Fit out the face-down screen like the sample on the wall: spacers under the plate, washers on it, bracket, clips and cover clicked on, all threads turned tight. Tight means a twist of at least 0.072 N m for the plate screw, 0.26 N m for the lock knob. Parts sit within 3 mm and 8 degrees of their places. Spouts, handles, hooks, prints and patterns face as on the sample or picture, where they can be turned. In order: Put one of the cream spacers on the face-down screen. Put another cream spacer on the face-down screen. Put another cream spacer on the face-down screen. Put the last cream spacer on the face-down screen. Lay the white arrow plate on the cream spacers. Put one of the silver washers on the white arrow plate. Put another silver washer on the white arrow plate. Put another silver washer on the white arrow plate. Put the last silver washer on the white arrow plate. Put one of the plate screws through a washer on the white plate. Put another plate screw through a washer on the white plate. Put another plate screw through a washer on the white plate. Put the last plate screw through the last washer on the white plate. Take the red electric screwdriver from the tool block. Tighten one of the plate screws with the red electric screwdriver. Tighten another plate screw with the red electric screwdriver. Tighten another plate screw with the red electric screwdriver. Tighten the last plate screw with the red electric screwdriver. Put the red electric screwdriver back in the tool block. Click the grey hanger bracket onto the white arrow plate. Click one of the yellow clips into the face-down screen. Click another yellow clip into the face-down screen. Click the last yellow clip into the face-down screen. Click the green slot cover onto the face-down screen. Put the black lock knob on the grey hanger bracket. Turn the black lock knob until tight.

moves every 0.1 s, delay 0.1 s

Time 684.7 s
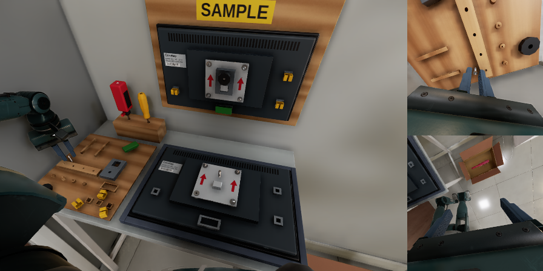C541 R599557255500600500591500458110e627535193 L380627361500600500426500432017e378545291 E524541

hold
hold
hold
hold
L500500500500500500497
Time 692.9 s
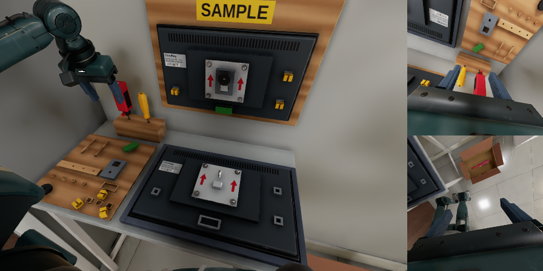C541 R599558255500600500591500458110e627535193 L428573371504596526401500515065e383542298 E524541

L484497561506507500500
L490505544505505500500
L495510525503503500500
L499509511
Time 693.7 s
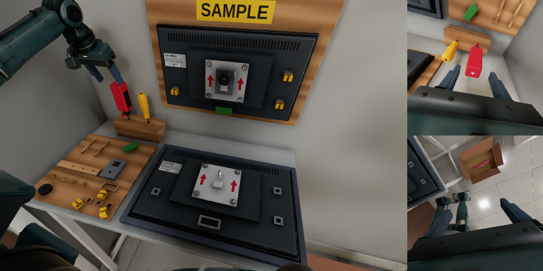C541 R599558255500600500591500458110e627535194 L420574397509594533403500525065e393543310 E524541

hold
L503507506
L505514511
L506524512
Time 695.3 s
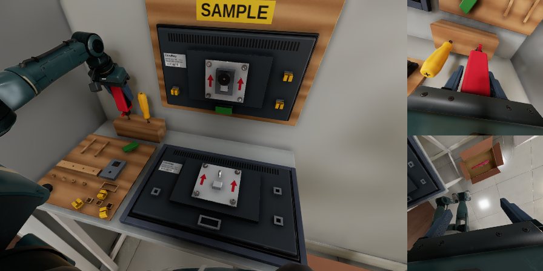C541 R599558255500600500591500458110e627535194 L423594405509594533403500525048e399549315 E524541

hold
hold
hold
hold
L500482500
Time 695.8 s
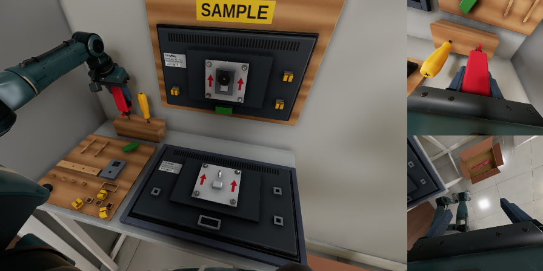C541 R599558255500600500591500458110e627535194 L423594405508594533403500525042e399549315 E524541

L500464500e501487501
L501454500e503483503
L501456499
L502466496
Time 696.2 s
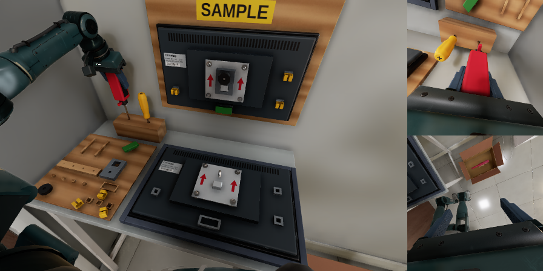C541 R599557255500600500591500458110e627535194 L423580405508594533403500525042e400545316 E524541

L503474489
L509478473
L516477456
L522479444
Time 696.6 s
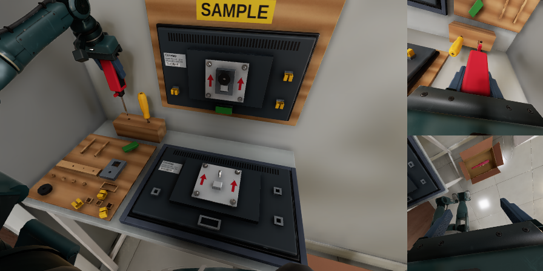C541 R599557255500600500591500458110e627535193 L426569397508594533403500525042e397542314 E524541

L526484440
L530489439
L534491441
L539493444
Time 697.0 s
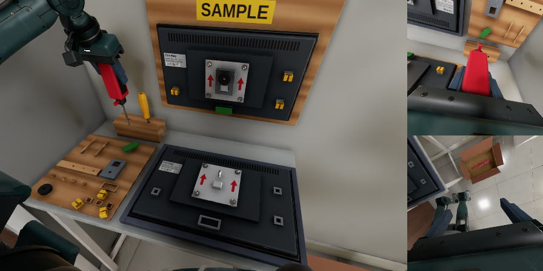C541 R599558255500600500591500458110e627535194 L437563372508594534403500525042e387541303 E524541

L545495448e504496503
L552498457499500500500e514497517
L558501466e527497529
L563505475e536499536
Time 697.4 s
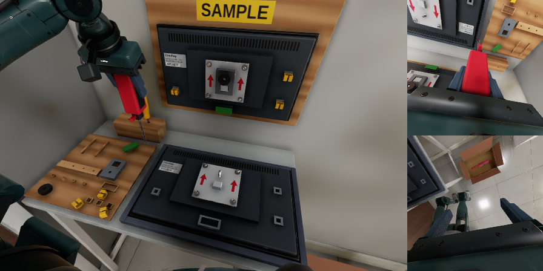C541 R599558255500600500591500458110e627535194 L457561352508594533403500525042e388540305 E524541

L565507483500500500500e547498539
L562512491e548502535
L556517495e547502528
L539519497
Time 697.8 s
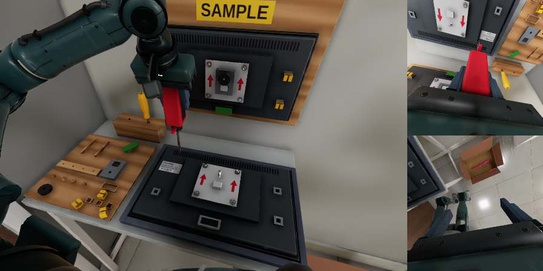C541 R599558255500600500591500458110e627535194 L484565346508594533403500524042e406540320 E524541

L520516499
L507510500
hold
hold
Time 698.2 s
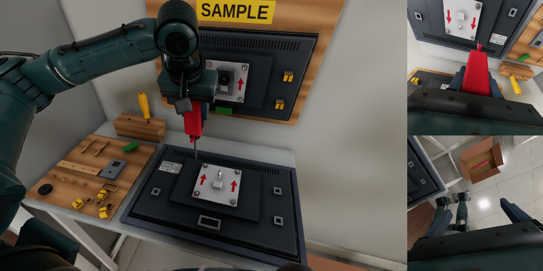C541 R599558255500600500591500458110e627535193 L492572346508594533403500525042e416542325 E524541

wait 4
L499498500
hold
hold
hold
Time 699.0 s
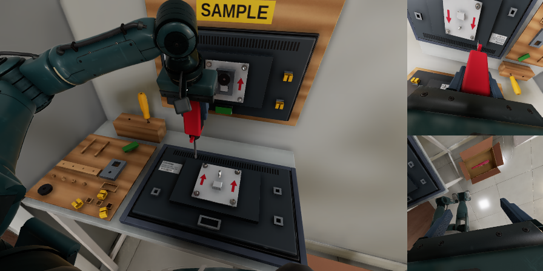C541 R599558255500600500591500458110e627535193 L492571346508594533403500525042e415542325 E524541

L506501500
L512503501
L516506501
L517507501
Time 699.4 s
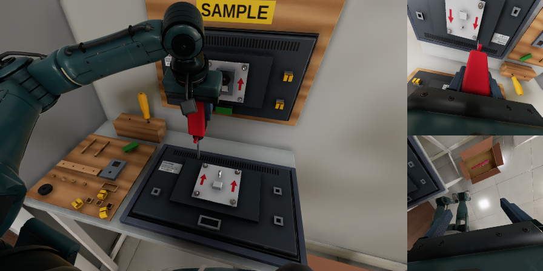C541 R599558255500600500591500458110e627535193 L495572346508594533403500525042e417542326 E524541

L512510500
L505511500
L500511500
L499508500
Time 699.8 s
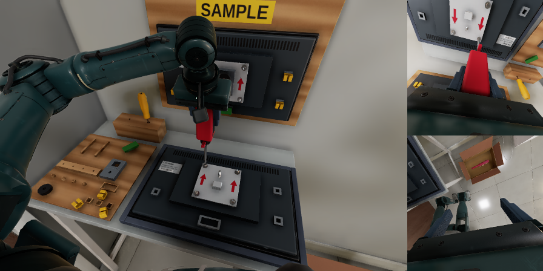C541 R599558255500600500591500458110e627535193 L499577346508594533403500525042e422544327 E524541

L500506499
L500506499
L500508500
hold
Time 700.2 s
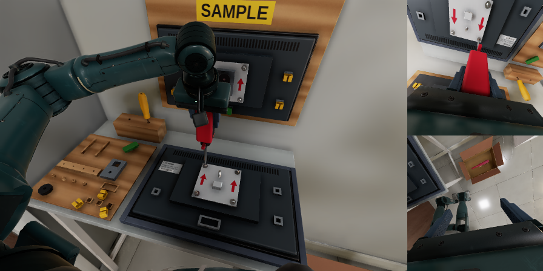C541 R599558255500600500591500458110e627535194 L499578346509594534403500525042e421545327 E524541

L500509501
hold
L500510500
hold
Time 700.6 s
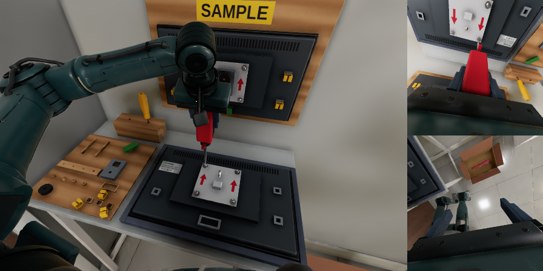C541 R599558255500600500591500458110e627535194 L499578347509594534403500525042e421545327 E524541

hold
hold
hold
hold
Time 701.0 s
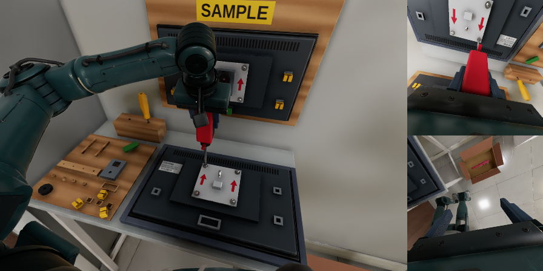C541 R599558255500600500591500458110e627535194 L499578346509594534403500525042e421545327 E524541

hold
hold
hold
hold
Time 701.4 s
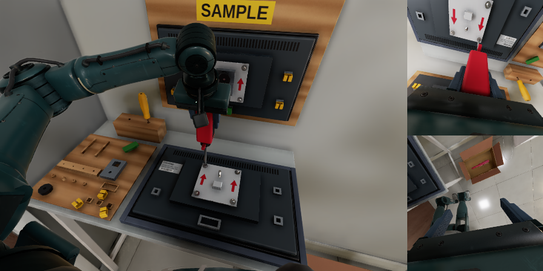C541 R599558255500600500591500458110e627535194 L499579346509594534403500525042e421545327 E524541

hold
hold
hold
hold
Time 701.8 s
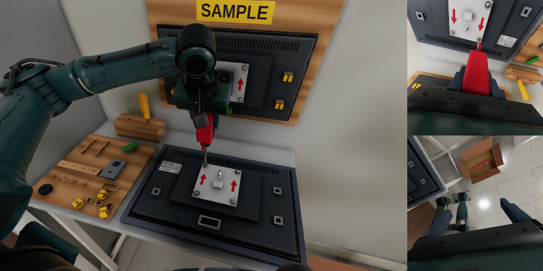C541 R599558255500600500591500458110e627535194 L499579346509594534403500525042e421545327 E524541

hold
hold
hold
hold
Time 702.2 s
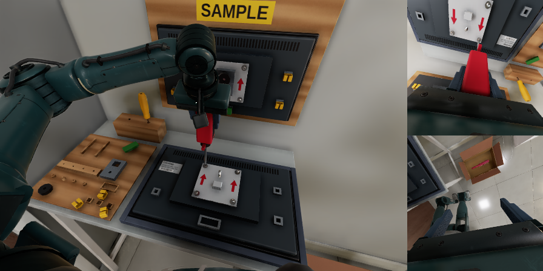C541 R599558255500600500591500458110e627535194 L499579346509594534403500525042e421545327 E524541

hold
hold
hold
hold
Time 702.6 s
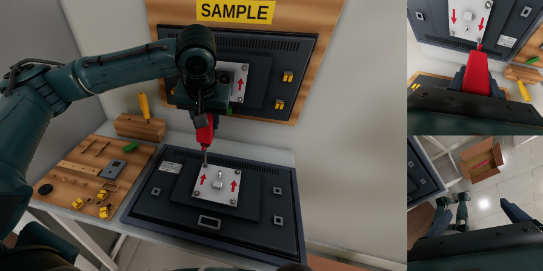C541 R599558255500600500591500458110e627535194 L499579346509594534403500524042e421545327 E524541

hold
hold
L500507500
hold
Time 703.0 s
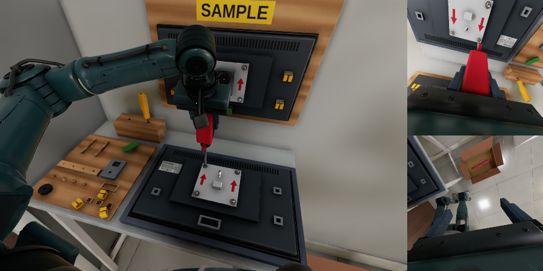C541 R599558255500600500591500458110e627535194 L499579346509594534403500524042e421546327 E524541

hold
hold
hold
L500507500
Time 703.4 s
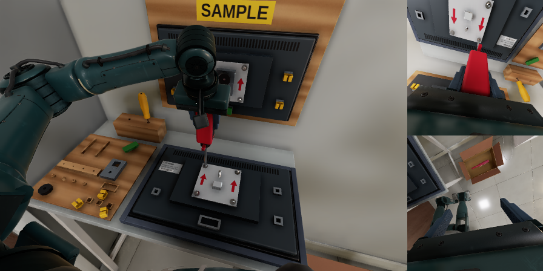C541 R599558255500600500591500458110e627535194 L499579346508594534403500523042e421546327 E524541

hold
hold
hold
hold
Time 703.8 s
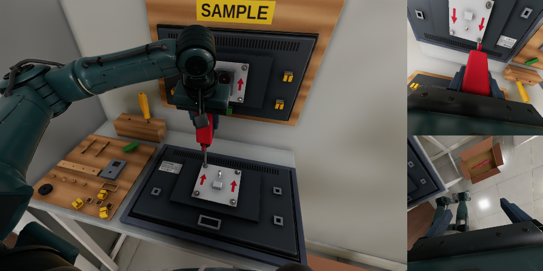C541 R599558255500600500591500458110e627535194 L499579347508594534403501523042e421546327 E524541

L500503500
L500499500499501501500
L500498500499498501500
L500497500500496501500
L499495499
